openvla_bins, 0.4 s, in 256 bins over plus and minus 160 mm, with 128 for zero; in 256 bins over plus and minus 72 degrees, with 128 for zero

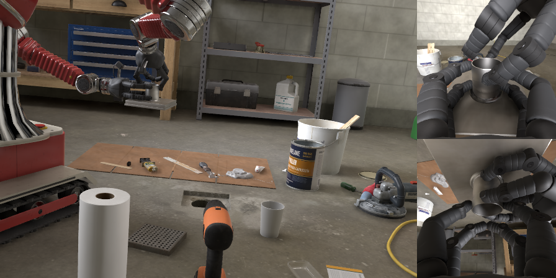R -191 -197 1556, 3 65 76, -98 -12 14, 43, tips 19 -28 147, 18 31 147, -18 7 140, -18 -7 140. L -202 -167 1554, 98 14 -17, -19 20 -96, 41, tips 18 29 146, 18 -29 146, -18 -29 146, -18 29 146. Camera 549, 9 -97 -22

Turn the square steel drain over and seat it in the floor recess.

128 128 128 128 128 128 99 128 121 129 128 138 130 128 133 129 128 123 129 128 128 128 128 128 128 53 128 128 128 128 128 128 128 128 128 128 128 128
